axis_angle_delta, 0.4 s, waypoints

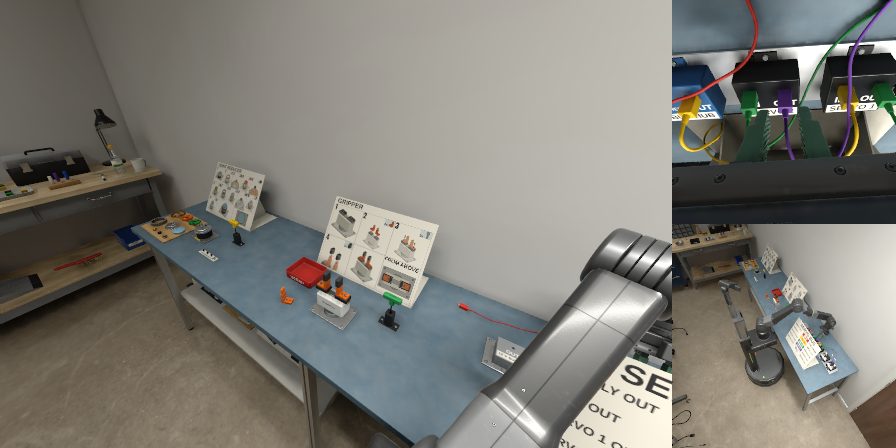R 553 -333 93, -48 1 -88, 1 -100 -1, 28. Base. Camera -93 50 686, 71 50 -50, 58 -82 0

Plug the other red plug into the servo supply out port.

position: 3.4 5.5 6.7; rotation: 0.50 -0.51 0.70 25.4
